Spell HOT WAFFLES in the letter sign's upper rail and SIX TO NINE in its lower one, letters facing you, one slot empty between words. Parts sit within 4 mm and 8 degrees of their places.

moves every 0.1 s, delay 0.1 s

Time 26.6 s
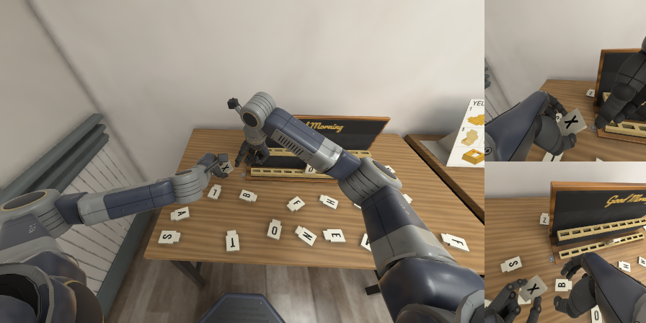C547 R499613356450585482565550557042t515519624i523575625m506575625r490540566l479539560e569582311 L483622355548579537545514412022t515479624i516427625m506455563r490457556l478458551e395590293

R487506494495507504500 L507499489501497497500
R487508493498504502500 L503500494
R488508493499501501500
R492507495 L501500499500500500500
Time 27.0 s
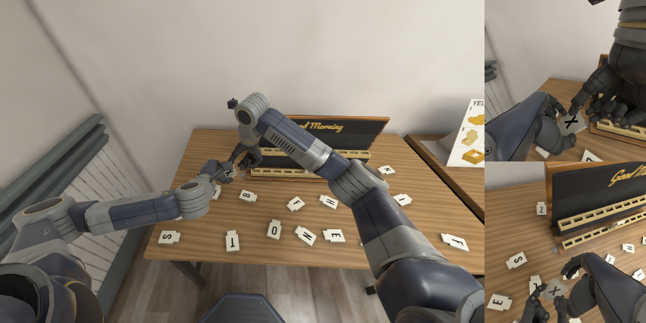C547 R493616354444581481567557547042t515519624i523575625m506575625r490540566l479539560e565585311 L486622351550577541549514414022t515479624i516427625m506455563r490457556l478458551e397593293

R495505497
R498502498
hold
hold
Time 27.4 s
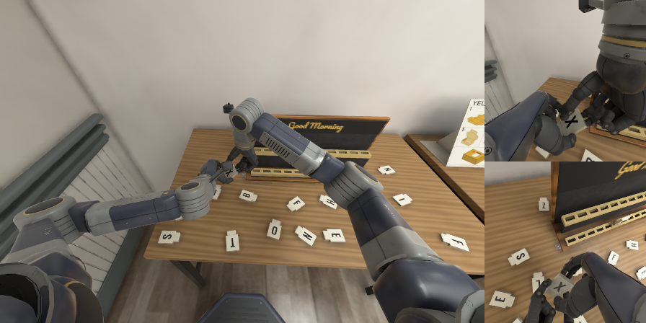C547 R491618353444581481567558547042t515519624i523575625m506575625r490540566l479539560e564586311 L486622351550577541549514414022t515479624i516427625m506455563r490457556l478458551e397593293

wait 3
R501499499
hold
hold
Rt501514501i498491500m498492500
Rt502522499
Rt503524497i498493500 Lt502484497
Rt503520496
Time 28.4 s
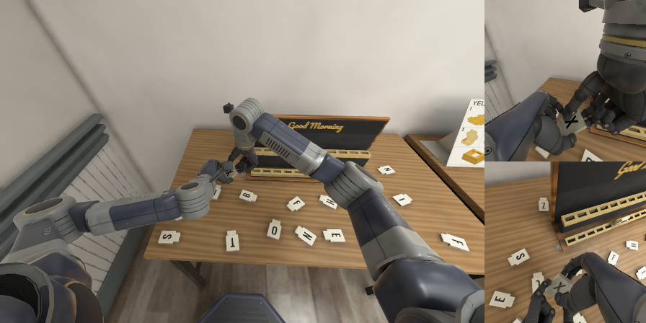C547 R491617353444581481567558547018t517535624i522568625m504568625r490540566l479539560e564586311 L486622351550577541549514414022t515479624i516428625m506455563r490457556l478458551e397593293

Rt502512497i499497500
Rt501508498i499497500
Rt501511495i500495499
Rt501514493i500493498m499498499
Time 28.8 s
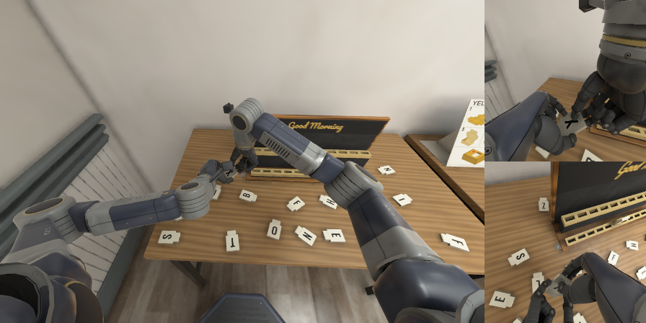C547 R491617353444581481567558547007t518547622i521568626m504569626r490540566l479539560e564586311 L486622351550577541549514414023t516479624i516428625m506455563r490457556l478458551e397593293

Rt501517490i500492497m499496498
Rt501518489i500490497m499494498
Rt501519488i500488496m500493498
Rt501519488i500485496m501491498
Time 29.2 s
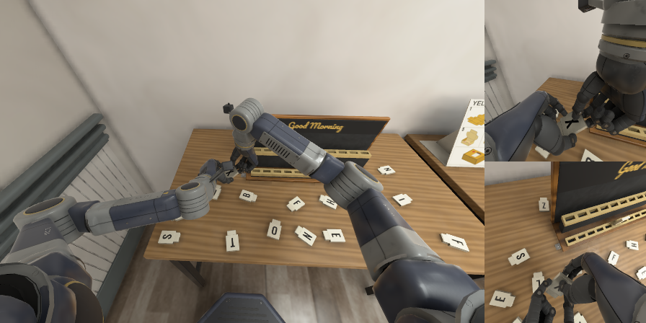C547 R490618353444581481567558547004t518550620i521569626m503569625r490540566l479539560e564586311 L486622351550577541549514414023t516479624i516428625m506455563r490457556l478458551e397593293

Lt501487498i501513498
L500499498t500496499i500504499
R501498499 Lt500501500i500499500
R501497499 L500498499t500502500i500498500
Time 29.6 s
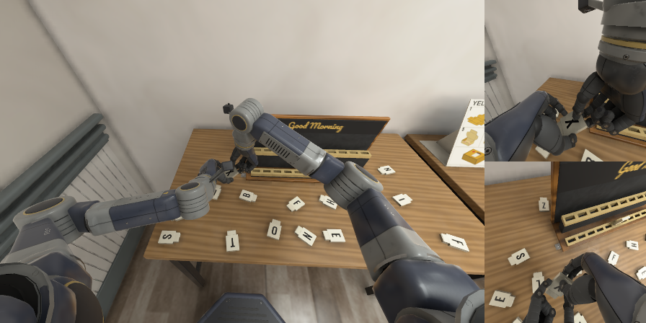C547 R490618353444581481567558547004t518550620i522568626m504569626r490540566l479539560e564586311 L486622351550577541549514414024t516480624i516426625m506455563r490457556l478458551e397593293

R502496499 L500497499t500503500i500497500
R504495500 L499495497t500504500i500496500
R506494501 L498492496t500508500i500492500m500501505r500502504l501502502
R508493502 L495489495t499507500m500501506l500501503
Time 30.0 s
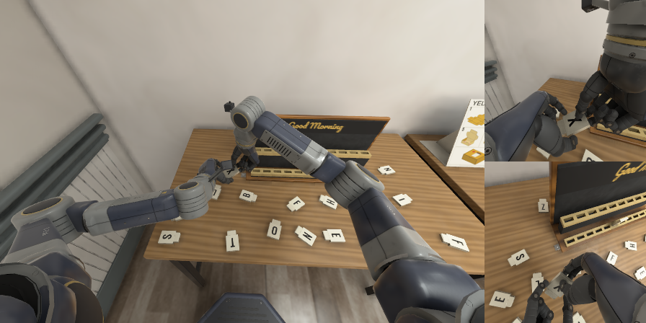C547 R492616353444581481567558547003t518550620i522569626m504569626r490540566l479539560e565585311 L485620350550577541549514414032t516485624i516421625m506456564r490458557l478459552e396592293

R511492504501499500500e508492501 L491489492i499496500m500500506r500502506l501502505
R515494504504496497500 L484494489m500500506l500501503e484491486
R520496504508491494500 L475502486499501501500m500500505r500500504
R526498505514484489500 L464511482498502502500r500500502l500500502
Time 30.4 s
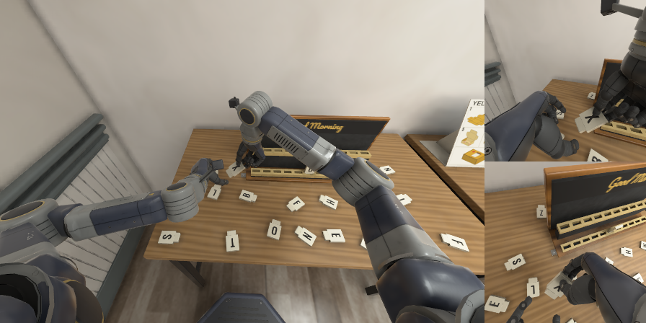C547 R499614356449584482566551555003t518550620i522569626m504569626r490540566l479539560e570583310 L477618346550577540548514414038t515490624i515417625m506456572r490459563l478461556e389589285

R533500506519479486500 L455519478497503502500m500500502r500500502e464485441
R539501506522475483500 L451523477496504503500r500500502e467474437
R542501507523473482500 L452524477494504504500l500500502e475467442
R544502507523473482500 L457524479493505505500e483462454
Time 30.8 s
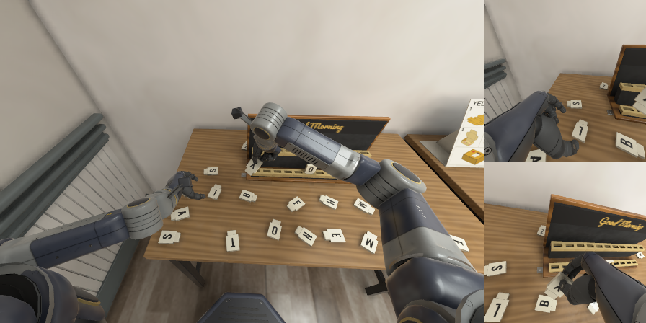C547 R516614360477597498547513587003t518550619i522569626m504569626r490540566l479539560e586580305 L456628337548582532543510410038t515490624i515417625m506456574r490459566l478461558e375580259

R544503507523474482500 L463523483492506506500l501500501e490462470
R539505508521476484500 L470523487492506506500e495467486
R532506510518479486500 L477522490492506506500
R523507513513486490500e522500479 L485520494494504505500
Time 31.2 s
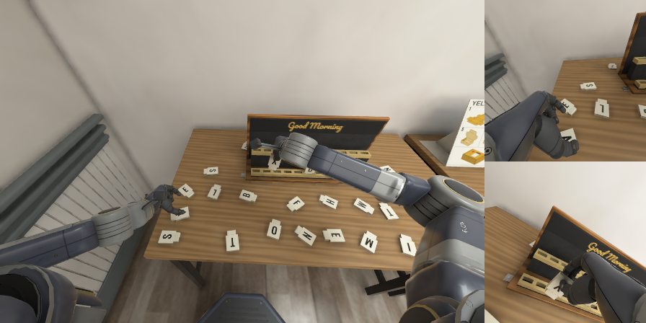C547 R534617365498597525510476596003t518550619i522569626m504569626r490540566l479539560e604580292 L442638330543589518534503406038t515490624i515417625m506456574r490459566l479461559e372565251

R514507514508492495500 L492518497496503503500
R507505512503496498500 L496514498
R503503507 L499507498499501501500
R500501502 L500503498
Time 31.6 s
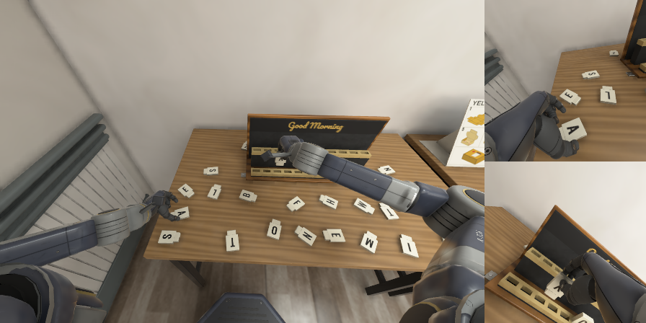C547 R538619370501595531501469595003t518550619i522569626m504569626r490540566l479539560e606580289 L440645329541590513531500405038t515490624i515417625m506456574r490459566l479461559e372565252

R500500500501500500500
hold
hold
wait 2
L501499500
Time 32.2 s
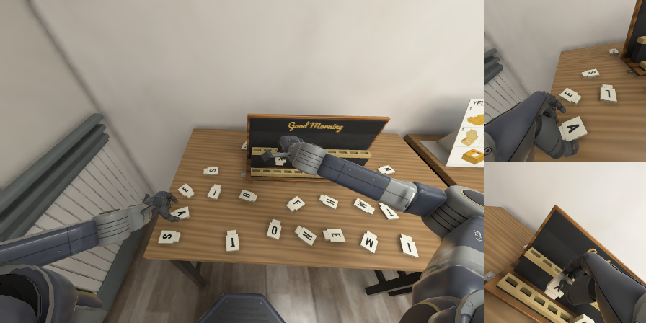C547 R538619371501595532501468595003t518550619i522569626m504569626r490540566l479539560e606581289 L439645329540591513531500405038t515490624i515417625m506456574r490459566l479461559e372565252

L501498500
hold
hold
hold
R500504500505501499500 L500503498
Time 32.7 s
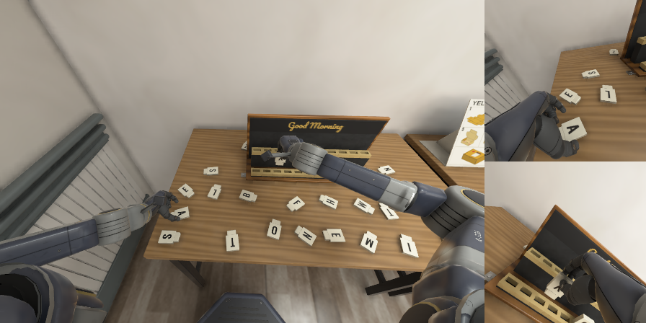C547 R538619371501595532501468595003t518550619i522569626m504569626r490540566l479539560e606581289 L440645329540591513531500405038t515490624i515417625m506456574r490459566l479461559e372565252

R500510500509501497500 L500506498
R500517500509500497500 L499508499
R500522500507500498500e497518494 L500510499
R500524499504500499500e496515495 L500510498
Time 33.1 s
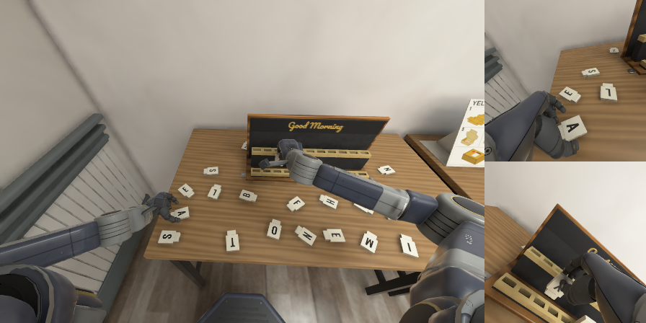C547 R538625372504591542500458591003t518550619i522569626m504569626r490540566l479539560e605589287 L439648329540591513531500405038t515490624i515417625m506456574r490459566l479461559e372569252

R500522499502500500500e496514496 L500509498
R500519499e497512496 L500508499
R501515499e497509497 L500506499
R501512499e497506498 L500504499
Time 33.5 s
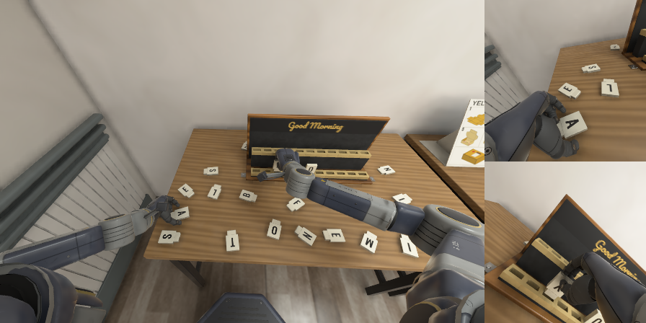C547 R538635372505590544500456590003t518550619i522569626m504569626r490540566l479539560e604594285 L439652329540591513531500405038t515490624i515417625m506456574r490459566l479461559e373573251

R501510499t497501500i499496499m501498499 L501502499
R500505499t496501501i499494499 L501502499
Rt496503501i499491499m501496498
Rt497505500i499488498m500494497
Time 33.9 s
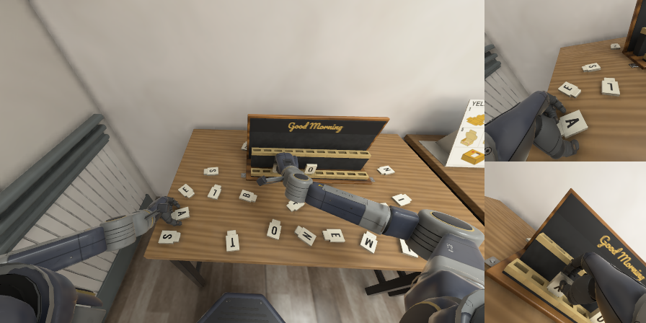C547 R538638372505589545500455590006t516549621i521569626m504569626r490540566l479539560e603596285 L439653329540591513531500405038t515490624i515417625m506456574r490459566l479461559e373573251

Rt498508498i499486497m500492497
R501502500t499507497i500489497m500494498 Lt499496500i500504500
Rt500502498i500497499m500498499 Lt500488500i500512500
R502501500t500499499i500501500m500501500
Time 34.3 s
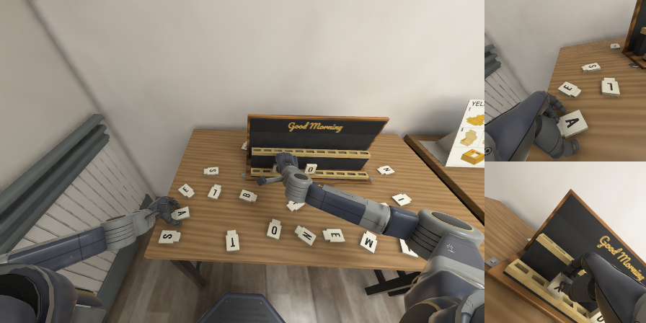C546 R538638372504589545500455589005t516548622i520568626m504569625r490540566l479539560e603596285 L439653329540591513531500405038t515490624i515418625m506456574r490459566l479461559e373573251

R501500500t500498500i500503500m500503500 Lt499494500i500507500
R501498500t500496501i500503500m500504500 Lt499495499i500507499m500500499r500500499
R501491499t500496501i500504500m500504500 Lt500488498i502514498m500500497r500500497l500500497
R500485499t499478502i501509499m501511500 Lt500483497i502518496
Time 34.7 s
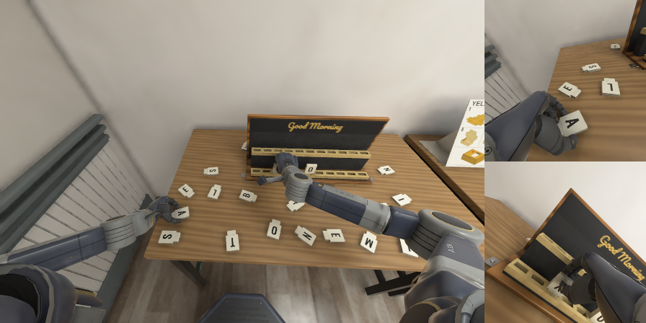C547 R538637372505590544500456590012t516545622i520572626m504573626r490540566l479539560e603595285 L439653329540591513531500405024t516481624i515426625m506456574r490459565l479461559e373574251

R500482499t499476502i502507499m502509500 Lm500500497r500500497
R499482499t499480501i503502500m502504500e502489506 Lt500483496i501517496m500500497r500500497l501499498
R495485497497502503500i502497500m501497500 L500501499m500500497l501499498
R490488494493504507500t500496500m500494500 L501499499m500500497r499500497l500499498
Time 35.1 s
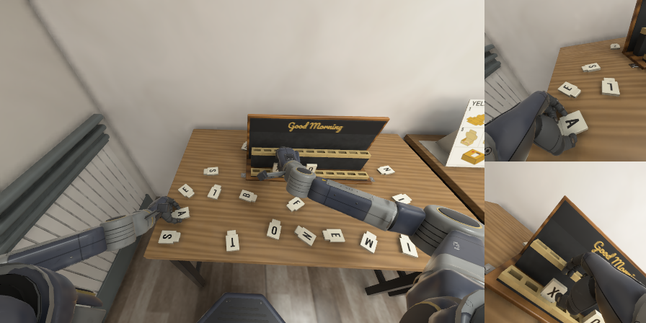C547 R538630372504590544501456590043t515521624i523578626m506581626r490540566l479539560e604591287 L439652329540591513531500405022t516479624i515428625m506456569r491459561l479460555e372573251

R484487491489507511500 L501492499
R479484488486510515500 L504481500t501486497i502514497m500500497r500499497l500500498e499483508
R473481483482512519500 L517466505502499499500t500491499i501509499m500500497l500499498e500483516
R469479481478513522500t500499500 L534455509505498498500t500493499i501507499m500500497r500499498l500499498e502492525
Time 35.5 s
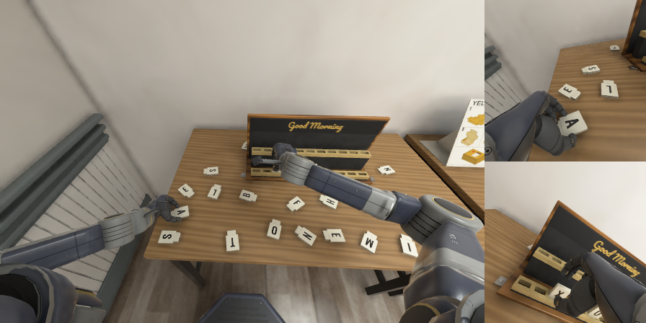C547 R529624367490596527520476595042t515519624i523576626m506576626r490540566l479539560e598590293 L441647329540591514531500405022t516479624i515428625m506456566r490459558l479459553e372568254

R467479480477513523500 L551449514509497497500m500499498r499499499e507513538
R467479480477514523500 L562448517513496495500t501491498i502510498e517534551
R468479480477514523500 L562454516518494493500t501489498i502511498r500499499e528551554
R469480480478513523500 L556462514522492492500t501487498i501513498e537558550
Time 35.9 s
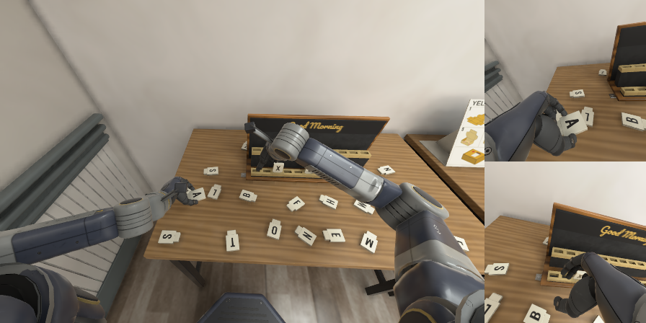C547 R513614357458591499541520589043t515518624i523576626m506576626r490540566l479539560e588590300 L464624337545584530537513408023t515480624i515428625m506455563r490458557l478458552e379580274

R471483481480512521500 L545474511524491490500t501485497i501514497r500499499e540557535
R475487483483510517500 L534484507524491490500t501484497i501516496e537550519
R477493485487507512500 L522492503520493492500t501483497i502517496e527535508
R479498488492505509500 L512497500513496495500
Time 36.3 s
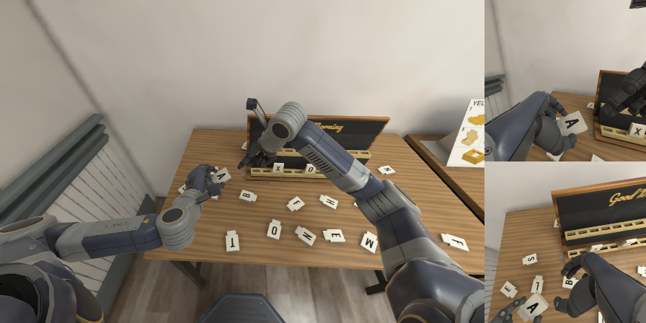C547 R499607349432572485543556571043t515518624i523576626m506576626r490540566l479539560e580593302 L482613342549562561551536422023t515479624i514428625m506455563r490457556l478458551e395601284

R482503490496503505500 L505500499507498497500t501485497i502514497m500500499l500500499
R485506492 L502500499t501491498i501508498
R489506494e496500502 Lt501493499i501507499
R494503496 Lm500500501l500500501
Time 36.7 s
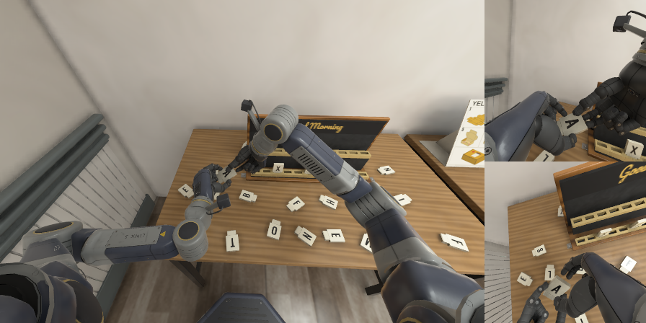C547 R491609345428567483542562566043t515518624i523576626m506576626r490540566l479539560e577595303 L484613343550554568555541427023t516480624i515427625m506455562r490457556l478458551e397603284

R498501498
Lr500500501l501500501
hold
hold
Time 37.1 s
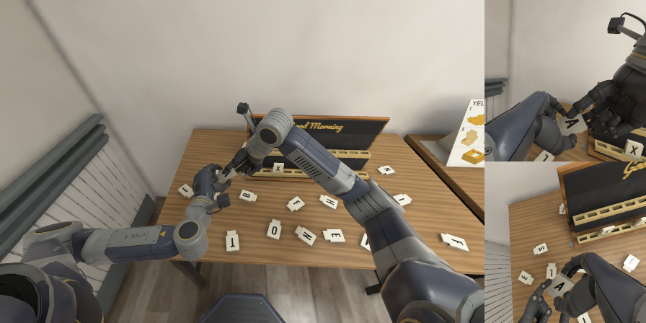C547 R490609345428567484542562566043t515518624i523576626m506576626r490540566l479539560e577595303 L484613343550554568555541427024t516480624i515427625m506455563r490457557l478458552e396603284

Rt502515500i498490500m498492500
Rt503524498
Rt503524497
Rt503519496
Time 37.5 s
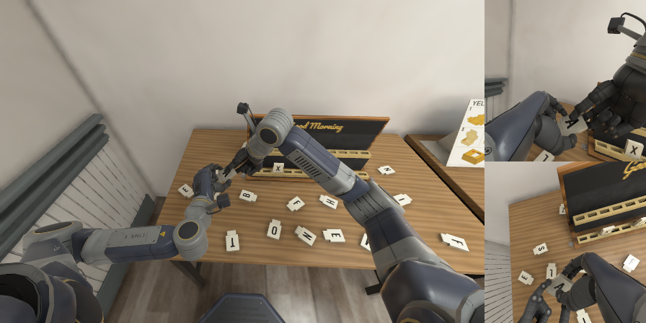C547 R490609345428567484542562566013t517539623i521567626m504568626r490540566l479539560e577595303 L484613343550554568555541427024t516480624i515427625m506455563r490457557l478458552e396603284

Ri499497499
Rt501508498i499496499
Rt501511496i499495499m500499499
Rt501515493i499494498m500498498
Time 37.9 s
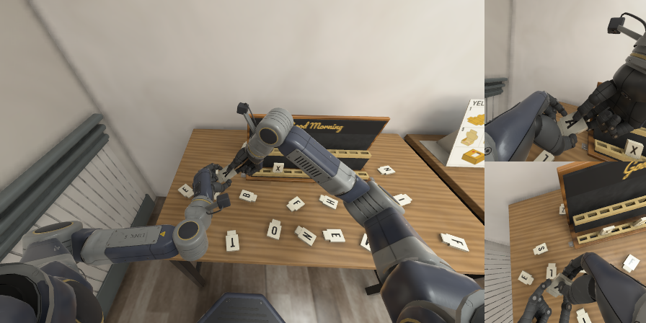C547 R490609345428567484542562566006t518547622i521568626m504569626r490540566l479539560e577595303 L484613343550554568555541427024t516480624i515427625m506455563r490457557l478458552e397603284

Rt501517491i500492498m501497498
Rt501518490i500490497m501495498
Rt501519489i501487497m501493499
R501499499t501519488i500484496m500491498
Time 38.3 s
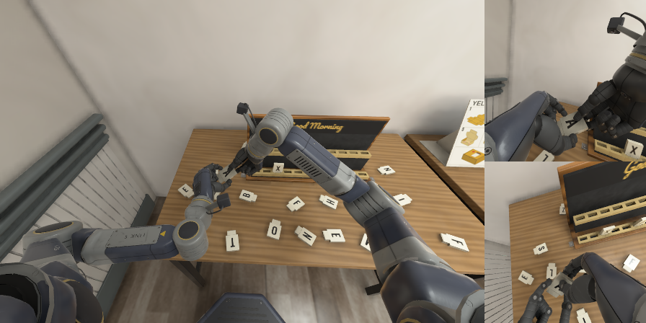C547 R490609345428567484542562566004t518550621i521569626m505569625r490540566l479539560e577595303 L484613343550554568555541427024t516480624i515427625m506455563r490457557l478458552e397603284

Lt500494499i501505499
L500499499t500498500i500502500
R501498499 Lt500501500i500499500
R501497499 L500498499t500502500i500498500
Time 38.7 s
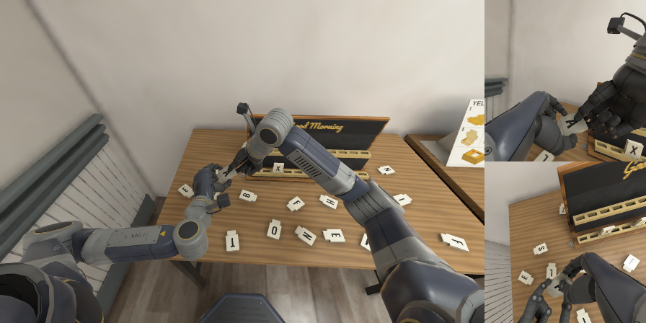C547 R490609345428567484542562566004t518550620i522568626m504569626r490540566l479539560e577595303 L484613343550554568555541427025t517481625i515426626m506455563r490457557l478458552e397603284

R501497499 L500497498t500503500i500497500
R503496500 L500495497t500504500i500496500
R506495501 L499492495t499508500i500492500m500501505r500500503l500500502
R510494503 L499489492t499506500m500502507r500502506l501502505
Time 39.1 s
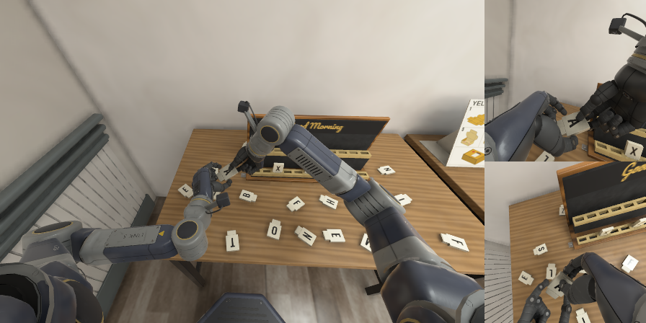C547 R491608345428567484542562566003t518550620i521569626m504569626r490540566l479539560e577595303 L484611342550554568555541427033t516486625i515421626m506456565r490457558l478458552e396603284

R513494505 L499488490500501501500m500501507r500501504l500501503
R517495506502498498500 L501490491498505504500m500500505r500500503
R521495507505496495500 L505493493496510506500m500500504r500500502l500502503e488479505
R528495511509494491500 L511497493494516510500l501502503e485468509
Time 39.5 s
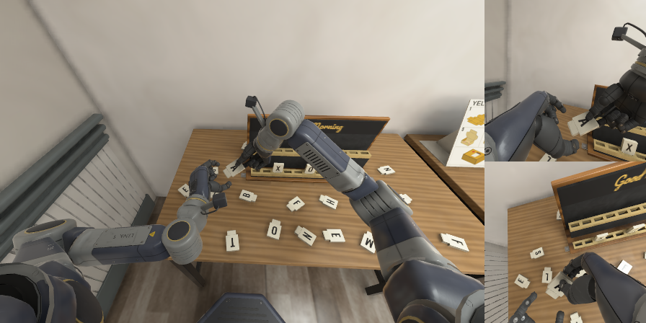C547 R499606348431570484543558570003t518550620i521569626m504569626r490540566l479539560e581593303 L484607338552559562547541422038t516490625i515417626m506457573r490458563l478460556e393598285

R537494514512492488500 L517501493493522514500m500500501r500500502l501501503e485458511
R547493518515490485500 L526506492491527517500r500500502e492448520
R555493521517488482500 L534510489489530519500r500501501e503440530
R559493522518487480500 L543514485489531519500r500501501
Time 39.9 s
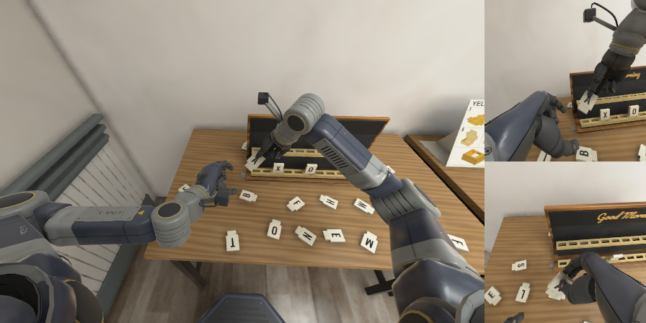C547 R520604357451587492541531586003t518550620i521569626m504569626r490540566l479539560e593587299 L495610334552579531502536407038t516490625i515417626m506457574r490459565l479461559e391576294

R560492522519486480500e533488479 L550518483489529519500
R561493522519486480500e533491474 L556523480490526517500
R561494521519487481500e529498471 L561527477491524515500
R557494520519487481500e526501470 L565531475493520513500
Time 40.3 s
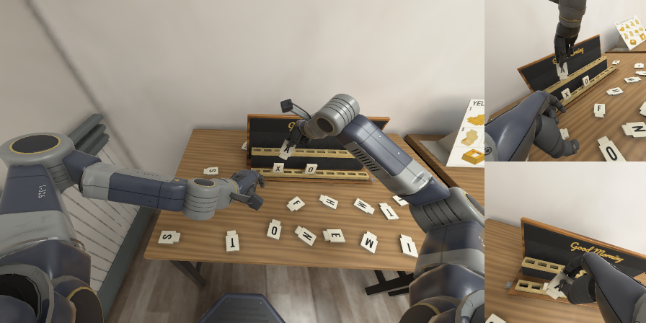C547 R548601368479597511525494597003t518550620i521569626m504569626r490540566l479539560e606584287 L519621324535594499456516411038t516490625i515417626m506457574r490459566l479461559e413560313

R553494519517488482500e522502471 L567534474494517511500
R545496518515490485500e515503476 L561535475495513508500
R535499518512492488500e509504483 L552534478497509506500
R523503518508495492500e503504492 L538531483498506504500
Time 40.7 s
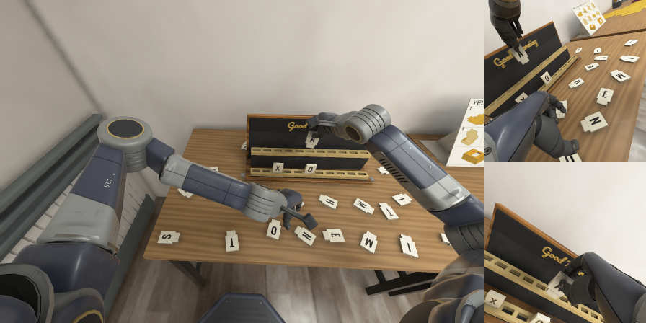C547 R569600377499595531505469595003t518550620i521569626m504569626r490540566l479539560e613585276 L545636313521597486437502422038t516490625i515417626m506457574r490459566l479461559e446564321

R513505517505497496500t497501500i499496499m500498499 L524526488499503502500
R505505513t496501500i499494498m500497499 L511518494
R500503507501500499500t496503500i499491498m500496499 L502510498500500500500
R498500502t497507498i500490497m500495498
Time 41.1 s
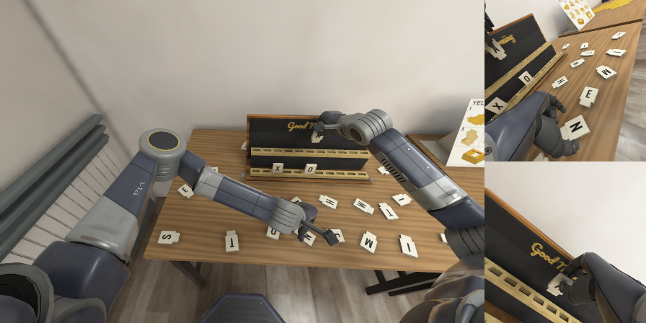C547 R573602384502594535501465594006t516546622i521567625m504569626r490540566l479539560e612586277 L552645309518597484435500424038t516490625i515417626m506457574r490459566l479461559e454569320

Rt499512495i500490497m500494498 L499501499
Rt501517492m500493498
R499499499
hold
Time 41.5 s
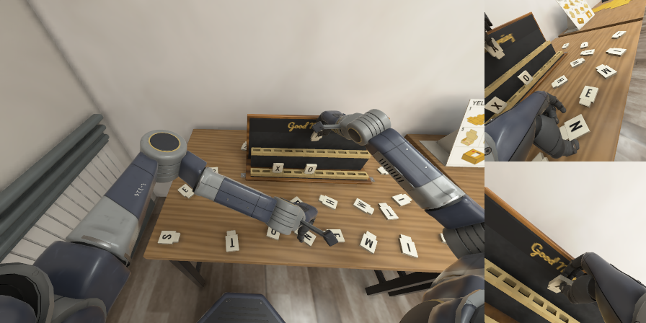C547 R573602384502593535501464593005t515547622i521566625m504568626r490540566l479539560e612586277 L552645310518597484435500424038t516490625i515417626m506457574r490459566l479461559e455570320

hold
R497499499 L498499499
R496499499
L498499499
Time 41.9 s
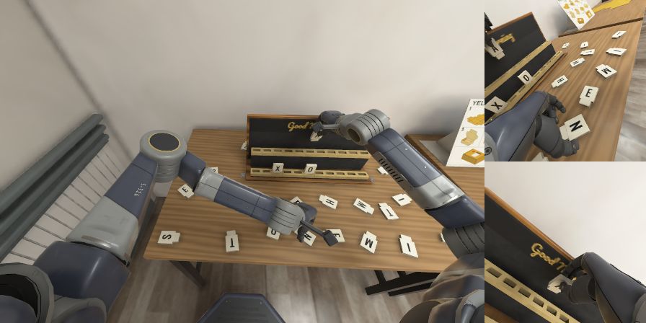C547 R572602384502593535501465593005t515547622i521566625m504568626r490540566l479539560e612586277 L552645310518597484435500424038t516490625i515417626m506457574r490459566l479461559e454570320

hold
hold
R498502500494505501500 L499505499
R497506501489509501500 L500511499
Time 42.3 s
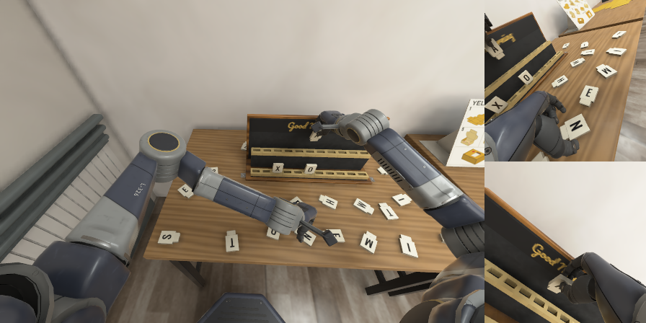C547 R572603384502595532504468595005t515547622i521566625m504568626r490540566l479539560e611585279 L552646310518597484435500424038t516490625i515417626m506457574r490459566l479461559e454571320

R496512502491508501500 L500514499
R497518501494506500500 L499514499e502508499
R499521499496503500500e496504504 L499511499e502506499
R500519498499501500500 L499508499e501505499
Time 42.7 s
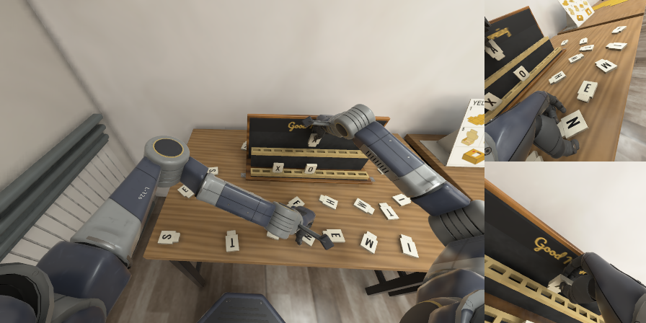C547 R571611384504598521513479597005t515547622i521566625m504568626r490540566l479539560e609584283 L552652309518597484435500424038t516490625i515417626m506457574r490459566l479461559e455574320

R500510498
hold
Lt499500500
hold
R499499500
hold
